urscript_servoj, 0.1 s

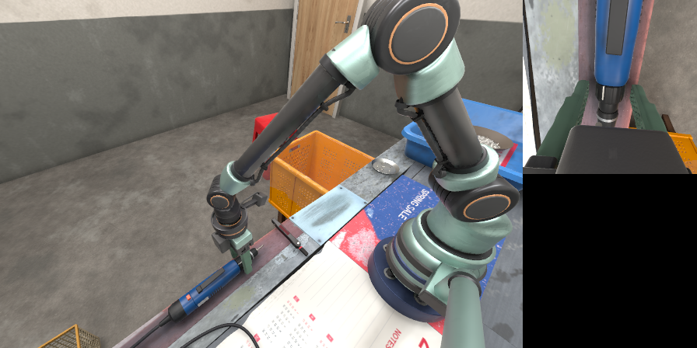R joints -46 37 107 40 -45, 273 284 766, -5 -5 -100, 100 2 -5, 42. Camera 46 407 1256, 59 -48 -65, -63 -78 0
servoj([-0.8057, 0.6413, 1.8689, 0.7038, -0.7900])
rq_move(120)

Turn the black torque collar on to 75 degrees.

servoj([-0.8062, 0.6379, 1.8675, 0.7103, -0.7889])
